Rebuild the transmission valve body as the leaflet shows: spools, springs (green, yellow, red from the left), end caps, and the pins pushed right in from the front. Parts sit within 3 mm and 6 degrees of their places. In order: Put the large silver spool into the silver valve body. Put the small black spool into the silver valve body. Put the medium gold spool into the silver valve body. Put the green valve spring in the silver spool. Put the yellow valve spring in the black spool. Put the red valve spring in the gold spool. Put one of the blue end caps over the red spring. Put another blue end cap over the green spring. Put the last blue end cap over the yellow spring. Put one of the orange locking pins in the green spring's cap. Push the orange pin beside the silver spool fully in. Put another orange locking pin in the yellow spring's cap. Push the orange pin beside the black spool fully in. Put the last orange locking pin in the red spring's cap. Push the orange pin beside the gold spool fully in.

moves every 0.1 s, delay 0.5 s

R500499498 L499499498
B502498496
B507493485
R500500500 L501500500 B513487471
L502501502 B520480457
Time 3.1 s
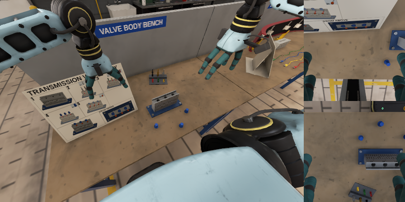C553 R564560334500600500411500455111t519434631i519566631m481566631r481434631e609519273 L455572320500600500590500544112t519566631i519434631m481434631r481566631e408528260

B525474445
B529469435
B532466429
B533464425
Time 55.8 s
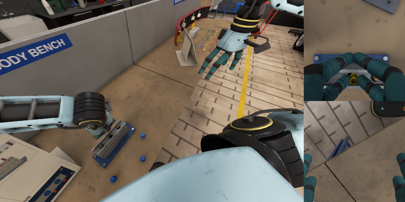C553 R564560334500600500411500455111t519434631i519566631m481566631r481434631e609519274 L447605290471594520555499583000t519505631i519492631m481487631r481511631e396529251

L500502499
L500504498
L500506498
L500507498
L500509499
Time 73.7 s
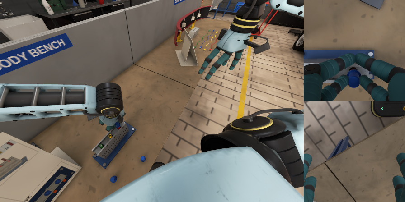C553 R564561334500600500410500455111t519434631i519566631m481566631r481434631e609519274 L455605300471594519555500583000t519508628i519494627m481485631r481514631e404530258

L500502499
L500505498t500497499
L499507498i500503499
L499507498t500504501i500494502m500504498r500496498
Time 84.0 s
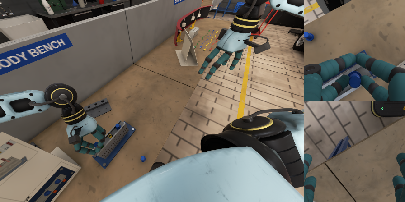C553 R564560334500600500411500455111t519434631i519566631m481566631r481434631e609519274 L446604272521588458411500455000t519508628i519494627m481486631r481516630e387532240

L500502498
L500504498500501499500
L500506498
L499507499
L499507499
L500507499
L500509499
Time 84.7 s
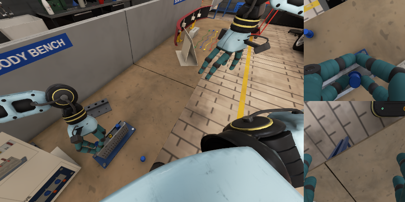C553 R564560334500600500411500455111t519434631i519566631m481566631r481434631e609519274 L446605272521588458411500455000t519508628i519494627m481486631r481516630e387532240

L500511499
hold
hold
hold
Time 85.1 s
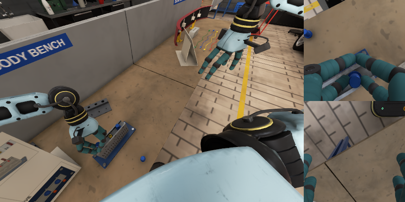C553 R564560334500600500411500455111t519434631i519566631m481566631r481434631e609519274 L446607272521588458410500455000t519508628i519494627m481486631r481516630e387533240

hold
hold
hold
hold
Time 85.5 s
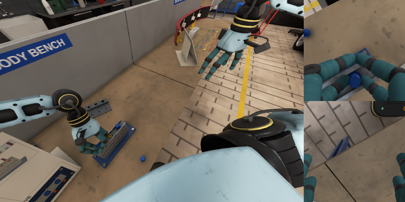C553 R564560334500600500411500455111t519434631i519566631m481566631r481434631e609519274 L446610272521588458410500455000t519508628i519494627m481486631r481516630e387535241

Lt500502500i500498500m500509496r500491497
Lt500508502i500491502m500500499r500499499
Lt500514502i500484503m500492500r500507500
Lt500514503i500484504m500490501r500508501
Lm500490501r500509501
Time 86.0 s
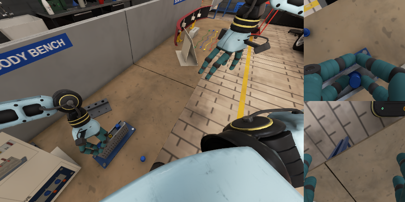C553 R564560334500600500411500455111t519434631i519566631m481566631r481434631e609519274 L446610272521588458410500455000t519508628i519494627m481486631r481516630e387535241

Li500494501m500494500r500505500
Lt500501500i500497500r500502500
hold
hold
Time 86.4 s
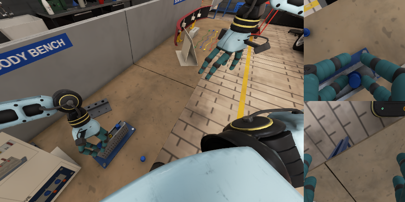C553 R564560334500600500411500455111t519434631i519566631m481566631r481434631e609519274 L446610272521588458410500455022t519520630i519482630m481481631r481520630e387535241

hold
L503488498m500500501
L509478497500501500500
L527477493500504500500m500501500
L546486489500507500500
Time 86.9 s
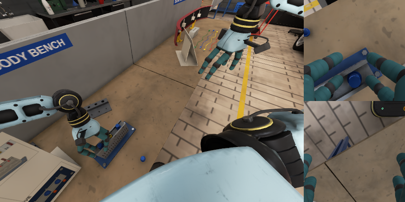C553 R564560334500600500411500455111t519434631i519566631m481566631r481434631e609519274 L446610272521588458410500455032t519524631i519476631m481475631r481524631e387535241

L560494486500509500500
L566498485500509500500
L567500484500510499500e543494540
L566504484500510499500e552487538
L560515485500509499500e559482534
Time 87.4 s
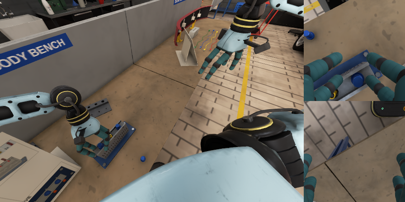C553 R564560334500600500411500455111t519434631i519566631m481566631r481434631e609519274 L451604271520588458409500458032t519524631i519476631m481476631r481524631e390531244

L550528487500508499500e560484529
L534542491501506499500e549499524
L518550495501505499500e534514520
L506548497
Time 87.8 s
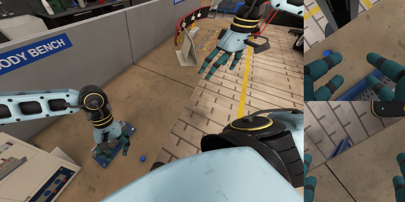C553 R564560334500600500411500455111t519434631i519566631m481566631r481434631e609519274 L475604266513588455405499470032t519524631i519476631m481476631r481524631e404528257

L501540499501502499500
L500526498
L500513499
hold
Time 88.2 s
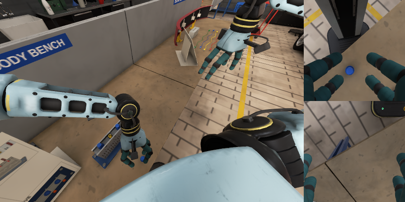C553 R563560334500600500411500455111t519434631i519566631m481566631r481434631e608519274 L488614263510588454403499478032t519524631i519476631m481476631r481524631e421527267

hold
hold
hold
L499505499
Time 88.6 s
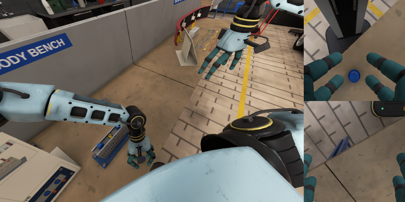C553 R564560334500600500411500455111t519434631i519566631m481566631r481434631e609519274 L489626263509588454402500480032t519524631i519476631m481476631r481524631e425532270

L498511499
L498514499
L499514499500500499500
hold
hold
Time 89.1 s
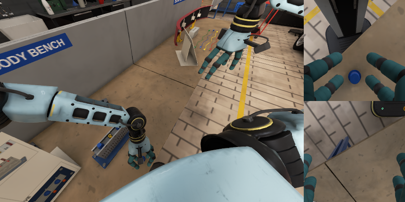C553 R564560334500600500410500455111t519434631i519566631m481566631r481434631e608519274 L489627263509588454402500480032t519524631i519476631m481476631r481524631e425532270

hold
hold
L500500499t500493500i500506500m500505500r500495500
L500501499500499501500t500488500i500512500m500511500r500488500
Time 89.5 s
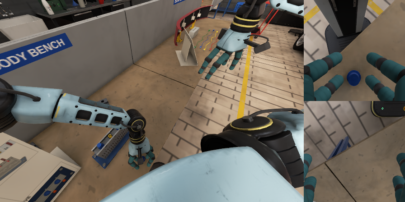C553 R564560334500600500411500455111t519434631i519566631m481566631r481434631e608519274 L489631263510588454402500480032t519524631i519476631m481476631r481524631e426535271

Lm500511500
Lt500494500i500505500m500504500r500495500
Lt500497500i500504500m500502500r500498500
Lt500497498i500504498m500505498r500495498
Lt500494497i500508496m500510496r500490496
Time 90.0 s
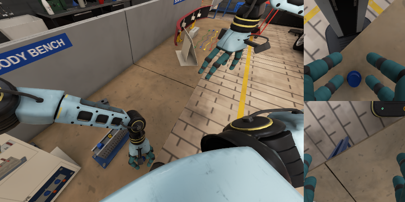C553 R564560334500600500411500455111t519434631i519566631m481566631r481434631e608519274 L489632263510588454402501480027t519521631i519478631m481478631r481523631e426535271

Lt500493497i500511495m500513495r500487495
Lt500495498r500487495
Li500505498
Lt500501500i500500501m500508497r500492497
